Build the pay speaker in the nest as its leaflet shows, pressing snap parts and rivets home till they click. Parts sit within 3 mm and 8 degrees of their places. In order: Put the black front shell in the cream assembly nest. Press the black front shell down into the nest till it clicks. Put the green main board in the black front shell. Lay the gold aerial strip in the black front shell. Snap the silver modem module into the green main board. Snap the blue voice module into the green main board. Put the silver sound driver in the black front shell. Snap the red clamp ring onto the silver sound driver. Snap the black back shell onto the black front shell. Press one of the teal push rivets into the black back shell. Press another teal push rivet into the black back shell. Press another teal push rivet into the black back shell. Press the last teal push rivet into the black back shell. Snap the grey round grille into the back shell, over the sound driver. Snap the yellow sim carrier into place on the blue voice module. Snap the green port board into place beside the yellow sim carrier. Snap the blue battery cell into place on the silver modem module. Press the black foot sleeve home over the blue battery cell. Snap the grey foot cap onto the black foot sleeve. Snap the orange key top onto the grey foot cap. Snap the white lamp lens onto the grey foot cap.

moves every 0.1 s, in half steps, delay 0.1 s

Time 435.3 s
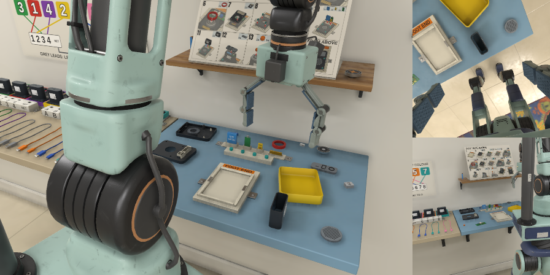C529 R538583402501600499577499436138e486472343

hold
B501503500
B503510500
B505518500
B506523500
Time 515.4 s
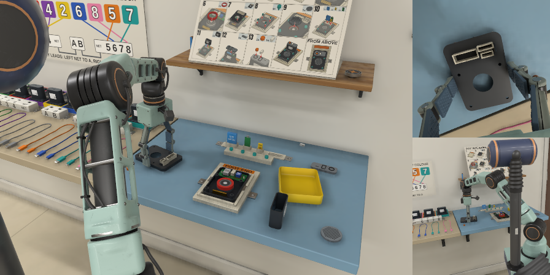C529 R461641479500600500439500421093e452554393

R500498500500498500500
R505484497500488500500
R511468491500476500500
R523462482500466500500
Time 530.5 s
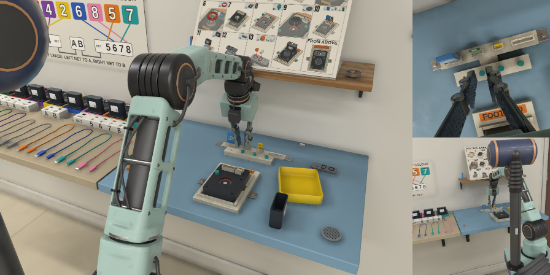C529 R529631482514595529590500456020e481547383

R504520508
R504518508
R503514505
R501510503
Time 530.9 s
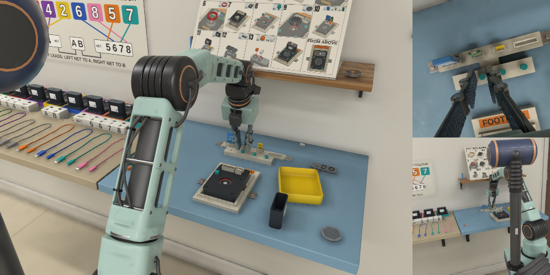C529 R530635483514595529590500457020e482549385

hold
hold
hold
R500500500500500500480
hold
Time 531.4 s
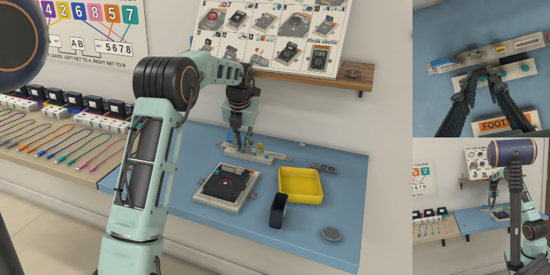C529 R530636483514595529590500457020e483549386

hold
hold
hold
hold
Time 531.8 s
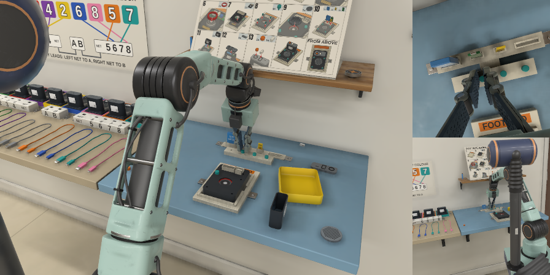C529 R530636484514595529590500457010e483549386

R500496500
R500478500500502500500
R497458495500504500500
R487448477500510500500
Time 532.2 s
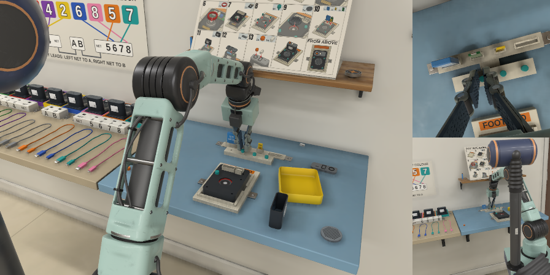C529 R530634484514595529590500457010e482549385

R473446453500518500500
R459456427500524500500
R450474410500526500500
R444488401497526501500
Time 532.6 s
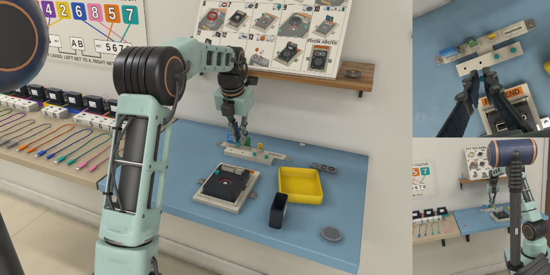C529 R524624474518594528584500446010e476541375

R443496399497526501500
R443502399497528501500
R443506399497528501500
R447510405497524501500
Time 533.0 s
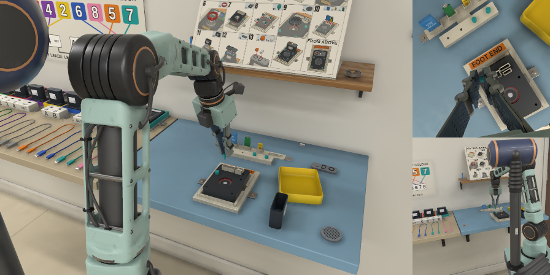C529 R512622452523594525572501430010e469533354

R454516417497522501500
R465520436496518501500
R475520454496514501500
R487514477497508501500
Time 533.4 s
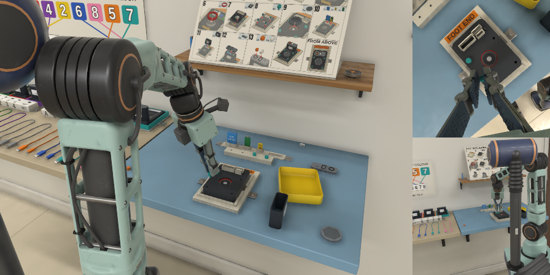C529 R502625435527594521559501420010e468531337

hold
hold
R500500500
hold
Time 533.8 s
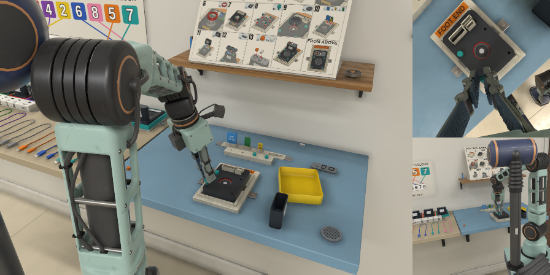C529 R500626432527594519557501417010e468531336

R500502500
R500504500
R500508500
R500510500
R500510500
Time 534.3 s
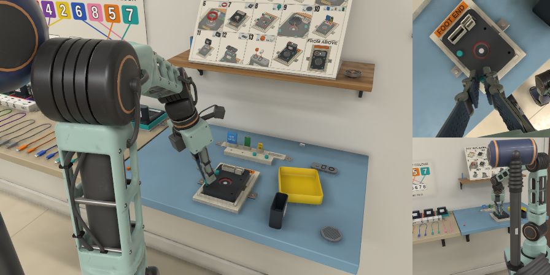C529 R500627431527594519557501418010e468531336

R500510500
R500510500
R500512500
R500510500
